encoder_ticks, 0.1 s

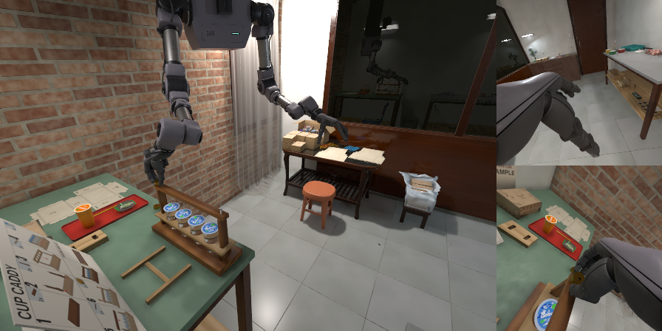R joints 22 7 51 -13 -106 149, 391 -417 1010, -2 -1 -100, -89 -45 2, 24, tips 15 27 124, 22 66 125, 5 68 125, -12 43 56, -28 40 50. L joints -14 10 88 -22 -22 69, 458 353 1050, 44 -22 -87, -75 -62 -23, 96, tips 15 12 123, 26 -105 124, 5 -106 125, -16 -106 122, -40 -102 103. Torso joints 783. Base. Camera 1192 -435 1380, -82 40 -40, 45 89 -3
2294,2131,2631,1902,841,3740,24,15,27,124,22,66,125,5,68,125,-12,43,56,-28,40,50,1889,2160,3052,1801,1799,2836,96,15,12,123,26,-105,124,5,-106,125,-16,-106,122,-40,-102,103,783,0,0,2048

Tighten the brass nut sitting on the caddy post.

2226,2109,2718,1791,901,3555,25,15,26,124,22,67,125,5,69,125,-12,43,56,-27,40,51,1888,2160,3053,1800,1800,2837,96,15,12,123,26,-105,124,5,-106,125,-16,-106,122,-40,-102,103,783,0,0,2048
